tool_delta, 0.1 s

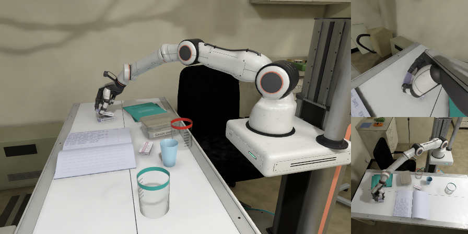R -430 474 1300, -37 88 -28, -60 0 80, 25, tips 21 33 176, 22 97 178, 9 62 102, -14 57 91, -30 56 82. Camera 540, 0 37 93, 100 0 0

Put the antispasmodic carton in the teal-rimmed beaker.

R525486465501498502498t500502500i500499500m500500500r500500500l500500499
